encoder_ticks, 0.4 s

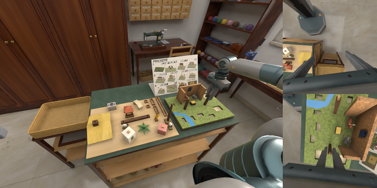R joints 98 91 -108 86 -90 80 -82, 427 -728 909, 0 0 -100, 98 -21 0, 21. L joints 113 61 -89 122 -69 102 -116, 462 316 1150, 0 0 -100, 0 100 0, 128. Torso joints 719. Base. Head -27 41. Camera 129 -39 1452, 67 -34 -66, -45 -89 0
3158,3079,822,3030,1028,2957,1114,21,3335,2740,1040,3440,1268,3208,728,128,719,0,0,2048,1741,2520

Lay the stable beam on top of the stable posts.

3158,3080,823,3034,1027,2958,1118,21,3335,2740,1040,3440,1268,3208,728,128,719,0,0,2048,1742,2520
